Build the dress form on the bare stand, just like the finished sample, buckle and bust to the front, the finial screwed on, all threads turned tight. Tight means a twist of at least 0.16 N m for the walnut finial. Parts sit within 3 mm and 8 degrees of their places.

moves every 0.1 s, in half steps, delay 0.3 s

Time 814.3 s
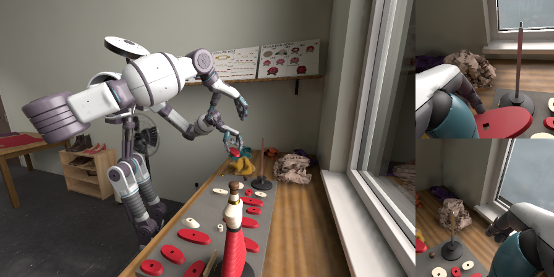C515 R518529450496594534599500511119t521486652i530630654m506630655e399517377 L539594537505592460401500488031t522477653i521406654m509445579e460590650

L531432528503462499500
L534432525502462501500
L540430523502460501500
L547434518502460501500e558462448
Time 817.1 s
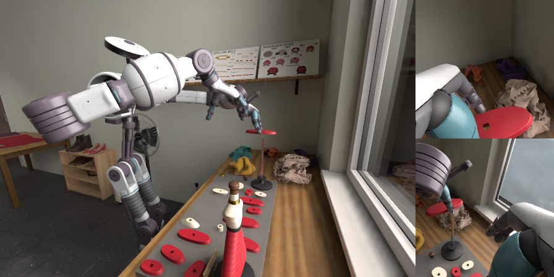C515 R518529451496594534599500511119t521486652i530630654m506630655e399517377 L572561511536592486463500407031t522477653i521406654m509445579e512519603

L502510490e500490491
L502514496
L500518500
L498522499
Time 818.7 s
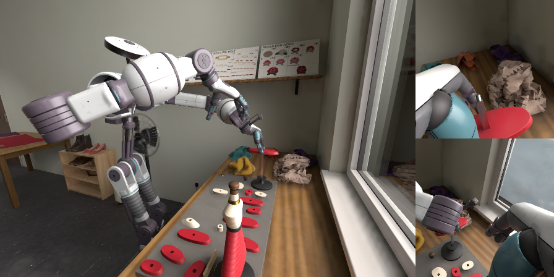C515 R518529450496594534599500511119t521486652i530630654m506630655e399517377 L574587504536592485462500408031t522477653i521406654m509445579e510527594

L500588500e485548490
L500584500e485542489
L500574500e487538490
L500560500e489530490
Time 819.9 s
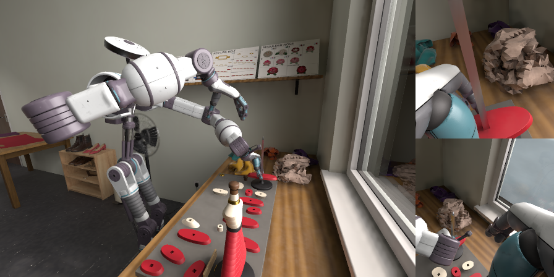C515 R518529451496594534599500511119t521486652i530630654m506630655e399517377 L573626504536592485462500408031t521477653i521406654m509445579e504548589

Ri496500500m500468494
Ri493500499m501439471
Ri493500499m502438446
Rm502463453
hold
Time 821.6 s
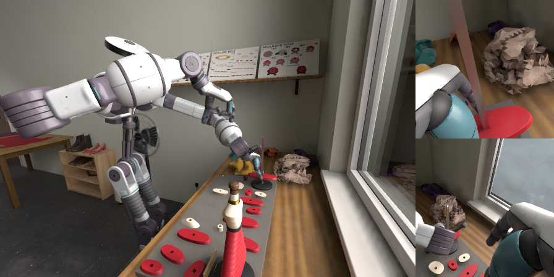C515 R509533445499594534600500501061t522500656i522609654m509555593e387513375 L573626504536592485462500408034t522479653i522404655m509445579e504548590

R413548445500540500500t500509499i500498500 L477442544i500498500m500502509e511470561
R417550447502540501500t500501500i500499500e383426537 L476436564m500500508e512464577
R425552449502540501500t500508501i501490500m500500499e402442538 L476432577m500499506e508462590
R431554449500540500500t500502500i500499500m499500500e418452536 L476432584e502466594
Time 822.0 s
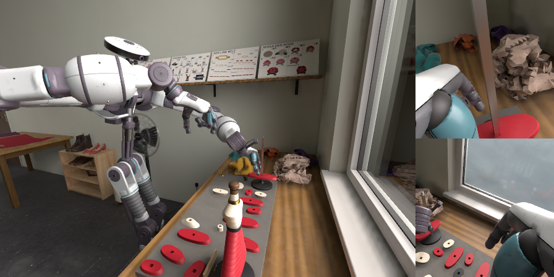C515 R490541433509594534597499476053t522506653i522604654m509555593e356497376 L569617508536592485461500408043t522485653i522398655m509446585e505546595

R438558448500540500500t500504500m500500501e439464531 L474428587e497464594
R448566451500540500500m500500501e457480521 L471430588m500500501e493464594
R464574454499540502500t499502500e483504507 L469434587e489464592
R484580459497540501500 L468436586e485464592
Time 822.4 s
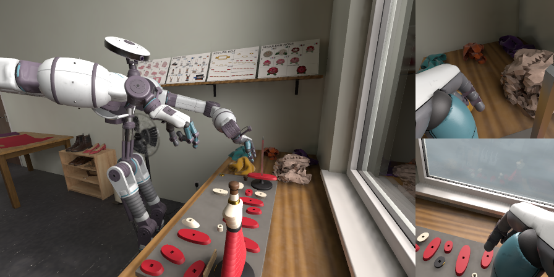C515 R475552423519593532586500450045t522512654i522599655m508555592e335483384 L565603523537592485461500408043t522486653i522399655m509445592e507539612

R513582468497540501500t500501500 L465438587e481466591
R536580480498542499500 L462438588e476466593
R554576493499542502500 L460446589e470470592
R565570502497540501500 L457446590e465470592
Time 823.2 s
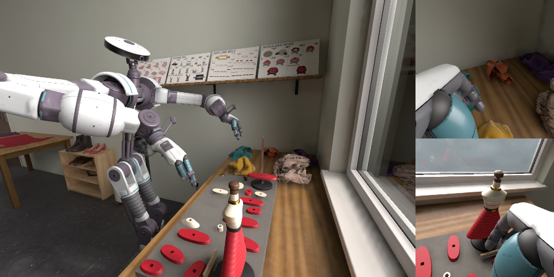C515 R480582411533593518546501411045t521513653i522602654m509555593e347496378 L550577559537592485461500408043t522486653i522399655m509446593e499525650

R585560525497540501500 L447474579e446482576
R587560526497542501500 L454478564e452484564
R590566530497542501500 L465488545
R594568531498540499500 L477490529
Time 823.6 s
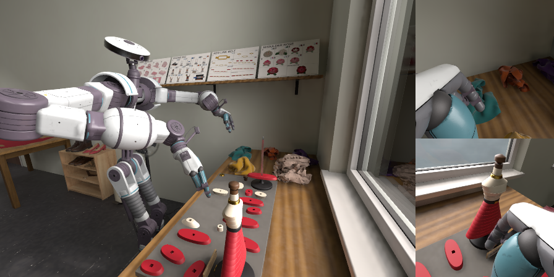C515 R496594414538592508519501402045t521513653i522602654m509555593e375513374 L538570577537592485461500408043t522486653i522399655m509446593e489520669

R591576532497538501500 L489498515
R585580532497538501500
R572582530497534501500 L500500500
R558582528498528499500
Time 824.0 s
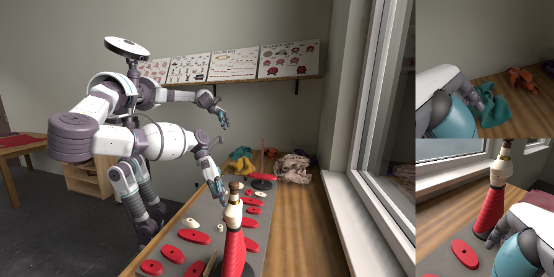C515 R514607419539592497490501400045t521513653i522602654m509555593e403531380 L531567586536592485462500408043t522486653i522399655m509446593e481518679

R539570521498518499500e565538544
R522558515500512500500e548512530
R510542507500506500500e530504516
R504532506
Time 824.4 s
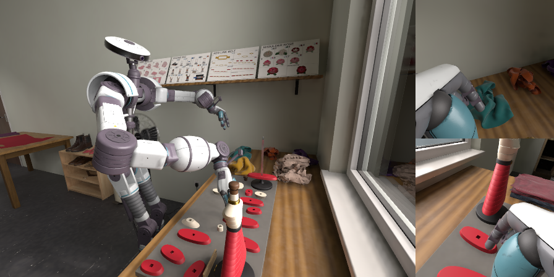C515 R527623424537592488469500405045t521513653i522602654m509555593e424547392 L532567586536592485462500408043t522486653i522399655m509446593e480518679

R496522503
hold
R502498501
hold
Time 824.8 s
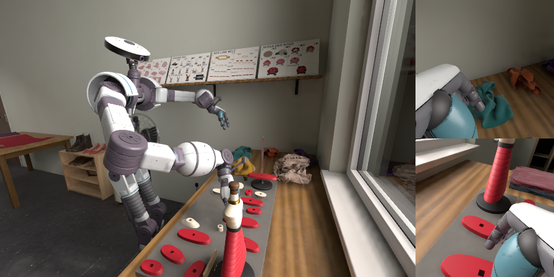C515 R529632425536592487465500406045t521513653i522602654m509555593e431549396 L531567586536592485462500408043t522486653i522399655m509446593e480518679

hold
hold
R501510498
R502520496
R501528498
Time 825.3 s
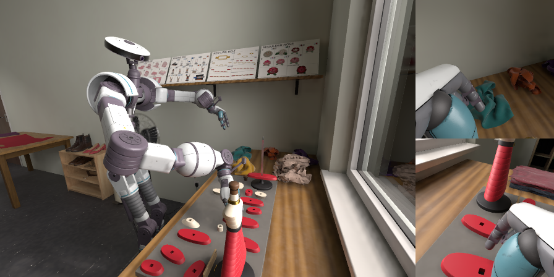C515 R529632425537592487465500406045t521513653i522602654m509555593e431549396 L531567586536592485462500408043t522486653i522399655m509446593e480518679

R501526498
R500522500
R500516500
R498514499
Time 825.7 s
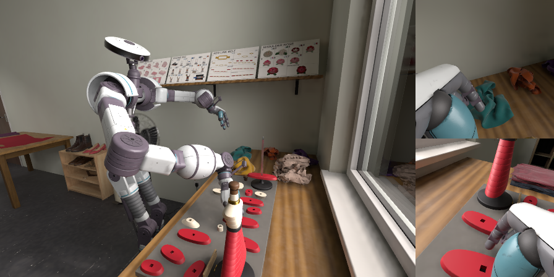C515 R529636425537592487465500406045t521513653i522602654m509555593e431551397 L531567586536592485462500408043t522486653i522399655m509446593e480518679

hold
Rt499499500
Ri499501500
Rt499501500i499498500
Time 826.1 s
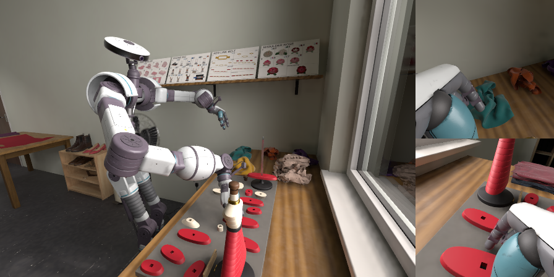C515 R529637425537592487466501406044t522514653i522602654m509555593e431552397 L531567586536592485462500408043t522486653i522399655m509446593e480518679

R502508501t499505500i499495500
R503506504
R503504504
Rt499505500i500495500
Ri500495500
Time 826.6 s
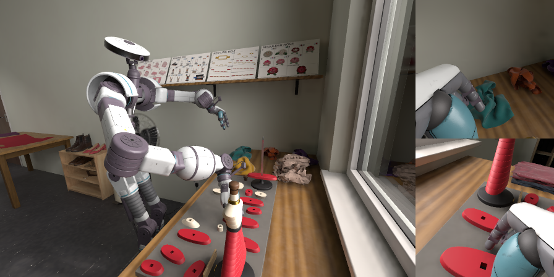C515 R529637425537592487466501406044t522514653i522602655m509555593e431552397 L531567586536592485462500408043t522486653i522399655m509446593e480518679

Rt499504500i500495500
Rt499504500i500495500
R501504498t499505500i500495500
Ri500501500
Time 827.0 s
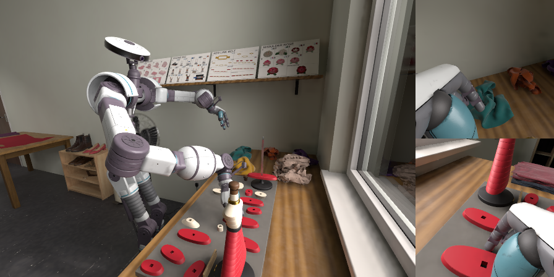C515 R530637426537592487466501406039t522517653i521598655m509555593e432552398 L531567586536592485462500408043t522486653i522399655m509446593e480518679

R499502497
Rt500505500i500502500
Rt500505500
Rt500505500
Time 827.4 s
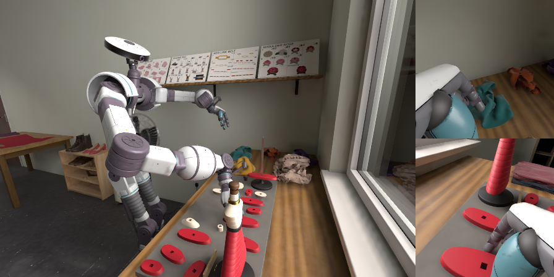C515 R530637426537592487466501406037t521517654i521594655m509555593e432552398 L531567586536592485462500408043t522486653i522399655m509446593e480518679

Rt500505500
Rt500505500
Rt500505499
Rt499506499
hold
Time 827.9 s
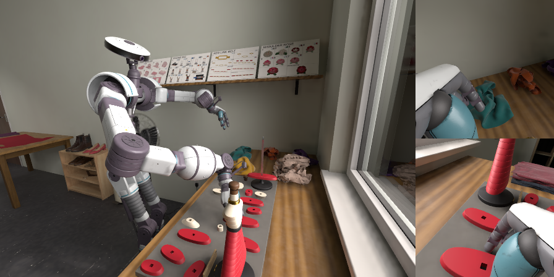C515 R530637425537592487466501406035t522520654i521596655m509555593e432552397 L531567586536592485462500408043t522486653i522399655m509446593e480518679

Ri500496500m500500499
R500500500t500510499i501489499m500500496
Rt500517497i502483497
Rt501518496i502484497m500500496
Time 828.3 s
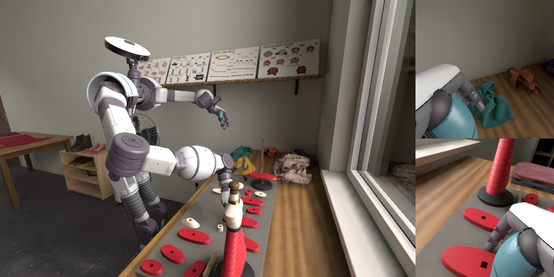C515 R530637425537592487465501406032t522523653i521596655m509555593e432552398 L531567586536592485462500408043t522486653i522399655m509446593e480518679

Rt501519496i502483497m500500496
Rm500500496
Rm500500496
Rm500500496
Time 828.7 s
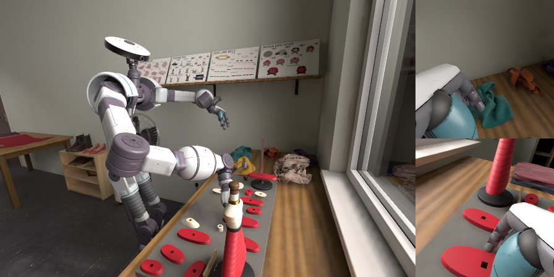C515 R530637425537592487465500406029t522525653i521594654m509555588e432552398 L531567586536592485462500408043t522486653i522399655m509446593e480518679

R500498500
R500490500m500500496
R500478500
R503464508
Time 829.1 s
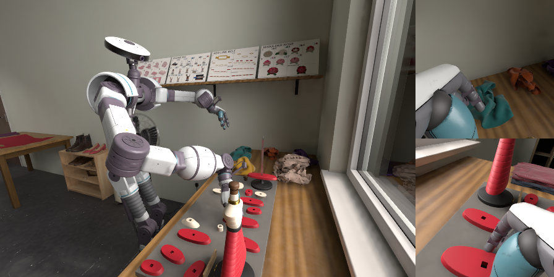C515 R530637425537592487465500406029t522525653i521594654m509555583e432552398 L531567586536592485462500408043t522486653i522399655m509446593e480518679

R509454518m500501498e518472500
R517444535500502500500e538460505
R522434551e557442511
R522430566e568430519
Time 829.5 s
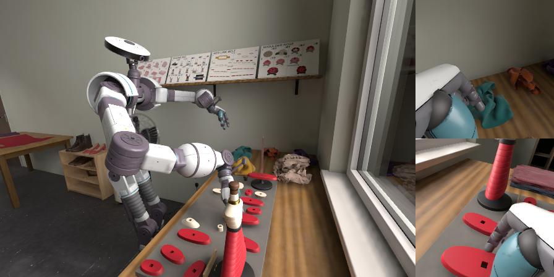C515 R530632426537592487465500406029t522525653i521594654m509555580e432550397 L531567586536592485462500408043t522486653i522399655m509446593e480518679

R525422572e577416525
R521420577499502502500e578410533
R517422577e578408537
R517418577501502503500e573400542
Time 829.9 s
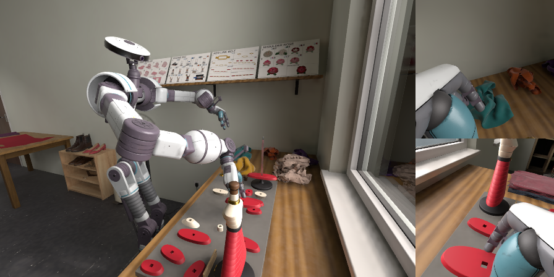C515 R534618437538592486465500406029t522525653i521594654m509556578e441539399 L532567586536592485462500408043t522486653i522399655m509446593e480518679

R514420578501502503500e570394549
R514418578e566388556
R514416578501502503500e563382563
R514420578e556386569
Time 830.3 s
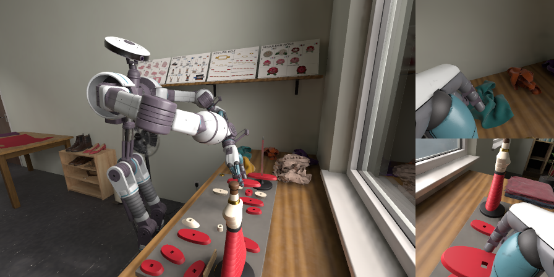C515 R538602452537592486464500407029t522525653i521594654m509556578e456521405 L531567586536592485462500408043t522486653i522399655m509446593e480518679

R517418577501502503500e550392572
R522416575499502502500e543406573
R526420575e539414576
R538422574501502503500e534422578
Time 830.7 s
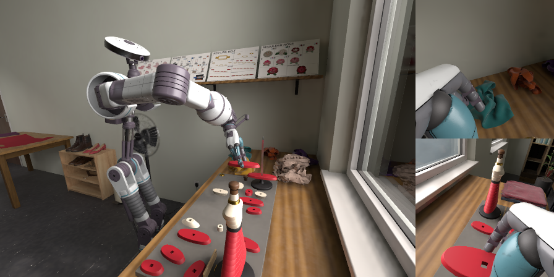C515 R540586468537592485463500407029t522525653i521594654m509556578e469498417 L531567586536592485462500408043t522486653i522399655m509446593e480518679

R548426572e530442576
R559436566e531462575
R568448561500500500500e530456585
R570466549e528466580
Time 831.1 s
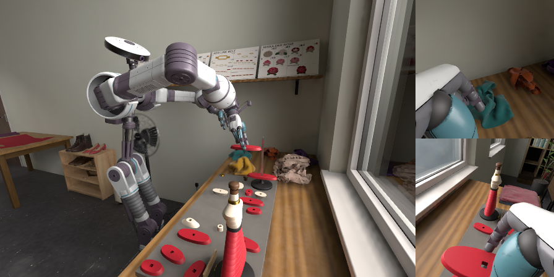C515 R547570483536592485461500408029t522525653i521594654m509556578e476480432 L531567586536592485462500408043t522486653i522399655m509446593e480518679

R566474538e521482563
R549490523
R532496513
R516500503
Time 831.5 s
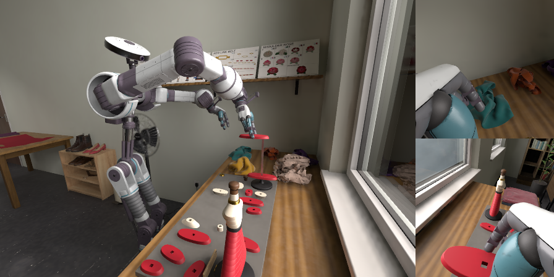C515 R560560494536592485461500408029t522525653i521594654m509556578e483472448 L532567586536592485462500408043t522486653i522399655m509446593e480518679

R504502500
hold
hold
R504500506
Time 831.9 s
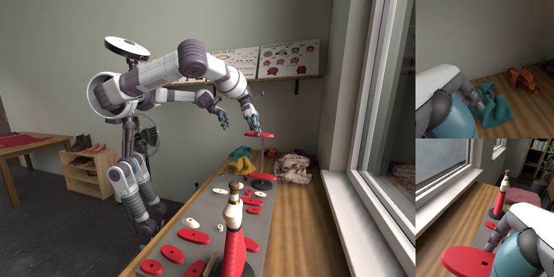C515 R566559496536592485461500408029t522525653i521594654m509556578e485472455 L531567586536592485462500408043t522486653i522399655m509446593e480518679

R512500512
R521502521
R526502525500502500500
R528502529
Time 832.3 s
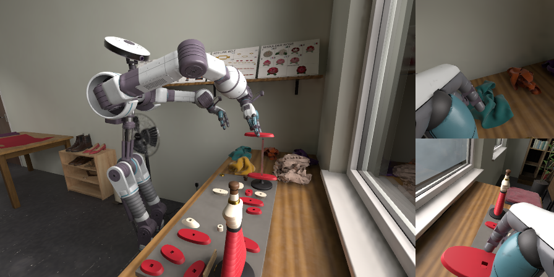C515 R566559497536592485461500408029t522525653i521594654m509556578e485473455 L531567586536592485462500408043t522486653i522399655m509446593e480518679

R528502529
R522504524
R514506518
R507508508
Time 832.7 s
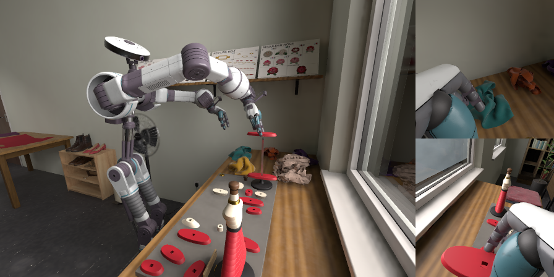C515 R572560502535592485460500408029t522525653i521594654m509556578e488475461 L531567586536592485462500408043t522486653i522399655m509446593e480518679

R504514502
R501518498
R500522500
R499524502
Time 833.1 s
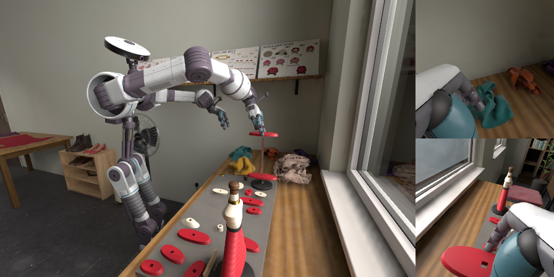C515 R575561505536592484460500408029t522525653i521594654m509556578e490477466 L531567586536592485462500408043t522486653i522399655m509446593e480518679

R499528502
R500530500
R500536500
R500550500
